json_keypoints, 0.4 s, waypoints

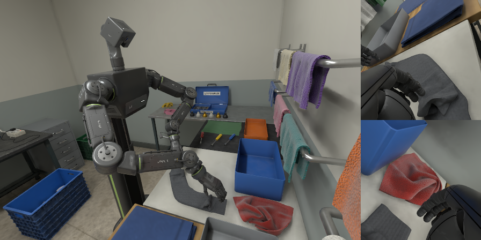R 584 -193 878, 3 0 -100, 100 0 3, 50, tips 13 8 104, 17 70 105, 3 71 105, -11 71 102, -23 73 91. L 324 -8 872, 1 -3 -100, -53 85 -3, 50, tips 13 -8 104, 18 -71 105, 3 -71 105, -11 -71 102, -24 -73 91. Base. Camera 701 -718 1447, -38 84 -38, 92 38 -9
{"right": {"points": [579.8, -192.6, 997.7, 548.8, -192.7, 876.7, 618.8, -192.8, 879.0], "thumb": [12.7, 8.0, 104.4], "index": [17.1, 70.3, 105.2], "middle": [3.3, 70.8, 105.4], "ring": [-10.6, 70.8, 102.2], "little": [-23.0, 72.9, 91.4]}, "left": {"points": [322.1, -4.6, 991.8, 305.0, 21.8, 870.8, 342.5, -37.8, 873.0], "thumb": [12.6, -7.7, 104.3], "index": [17.9, -70.6, 105.3], "middle": [3.4, -70.9, 105.2], "ring": [-10.8, -70.9, 102.1], "little": [-23.6, -72.6, 91.3]}, "base": [0.0, 0.0, 0.000]}

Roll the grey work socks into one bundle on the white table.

{"right": {"points": [568.8, -181.6, 985.1, 543.3, -181.8, 864.2, 602.2, -181.9, 866.2], "thumb": [12.7, 13.0, 104.4], "index": [17.3, 64.4, 105.2], "middle": [3.3, 64.9, 105.5], "ring": [-10.6, 65.8, 102.2], "little": [-22.9, 65.5, 91.5]}, "left": {"points": [322.1, -4.7, 991.8, 305.0, 21.9, 870.8, 342.5, -37.8, 872.9], "thumb": [12.7, -7.4, 104.5], "index": [17.1, -71.1, 105.2], "middle": [3.5, -71.2, 105.1], "ring": [-10.7, -70.2, 102.4], "little": [-24.1, -72.2, 91.6]}, "base": [-0.1, -0.2, 0.000]}
